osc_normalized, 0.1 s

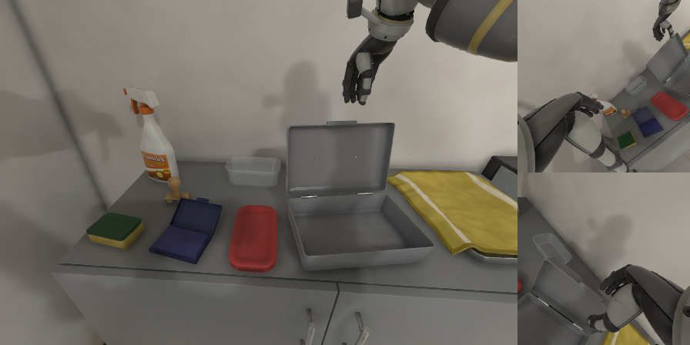R 825 -155 281, -18 -2 -98, 97 13 -18, 44, tips 13 12 104, 18 68 106, 3 68 105, -10 69 102, -23 68 93. L 547 232 446, 0 0 -100, -100 0 0, 81, tips 13 10 103, 18 -89 104, 3 -89 105, -11 -90 102, -24 -88 86. Camera 345 6 394, 85 6 -53, 7 -100 0

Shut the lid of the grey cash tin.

[0.071, 0.006, -0.034, 0.000, 0.013, 0.009, -0.12, 0.000, 0.000, 0.000, 0.000, 0.000, 0.000, 0.000, 0.000, 0.000, 0.000, 0.000, 0.000, 0.000, 0.000, 0.000, 0.001, -0.002, 0.000, 0.000, 0.000, 0.000, -1.00, 0.000, 0.000, 0.000, 0.000, 0.000, 0.000, 0.000, 0.000, 0.000, 0.000, 0.000, 0.000, 0.000, 0.000, 0.000]
